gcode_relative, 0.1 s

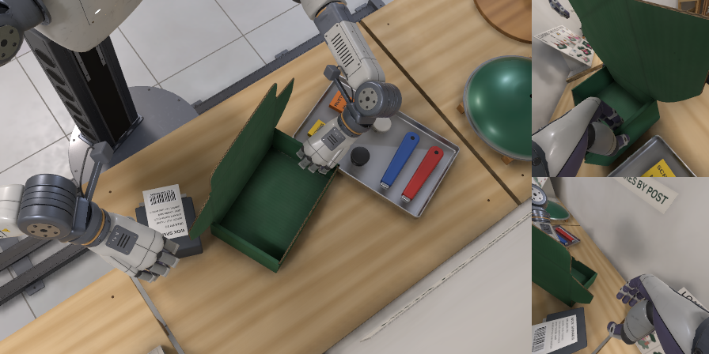R 450 -315 283, -3 17 -98, 99 16 0, 44, tips 15 18 124, 21 77 125, 4 76 125, -12 77 122, -28 79 109. L 541 67 68, -21 3 -98, 18 98 -1, 4, tips 16 -37 125, 20 -57 126, 4 -55 125, -12 -51 122, -28 -52 109. Base. Camera 701 -423 1238, -16 31 -94, 82 57 5

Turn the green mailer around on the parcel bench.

T1 G91 G1 X0.0 Y0.0 Z0.0 A0.0 B0.0 C0.0 S43.9
T2 G91 G1 X0.0 Y0.0 Z0.0 A0.0 B0.0 C0.0 S0.0
